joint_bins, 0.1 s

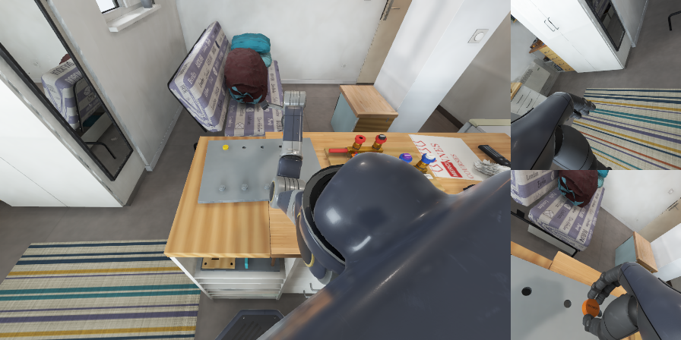R joints 40 49 13 64 -13 -75 4, 490 -644 1022, 0 0 -100, 56 -83 0, 21, tips 15 29 124, 23 64 125, 6 64 125, -10 43 56, -22 42 51. L joints 89 54 -77 120 50 -82 18, 422 329 1065, 0 0 -100, -100 0 0, 96, tips 15 12 123, 21 -106 124, 4 -106 125, -13 -107 122, -28 -104 102. Torso joints 690. Base. Head -45 48. Camera 89 -56 1549, 47 -47 -74, -71 -71 0

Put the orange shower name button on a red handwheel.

136 130 131 129 131 126 119 16 128 128 128 128 128 128 128 128 128 128 128 128 128 128 128 128 128 128 128 128 128 128 255 128 128 128 128 128 128 128 128 128 128 128 128 128 128 128 128 128 128 128 128 128
